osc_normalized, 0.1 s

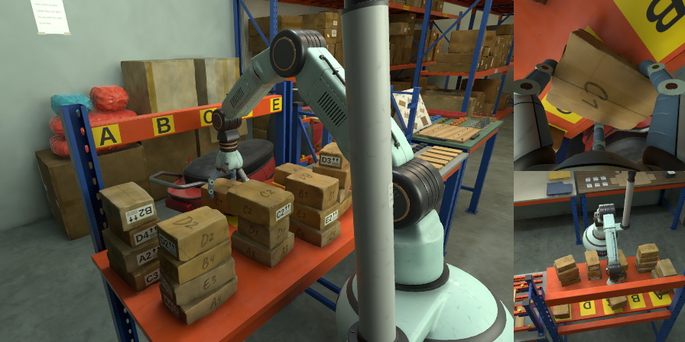R 531 -9 96, 0 0 -100, 97 23 0, 124, tips 0 -72 148, 61 35 147, -59 33 147. Base. Camera -238 573 545, 68 -63 -37, -68 -73 -2

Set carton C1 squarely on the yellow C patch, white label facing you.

[0.002, -0.029, -0.061, 0.003, 0.008, -0.080, -0.54, 0.000, 0.000, 0.000, 0.000, 0.000, 0.000, 0.000, 0.000, 0.000, 0.000, 0.000, 0.000]
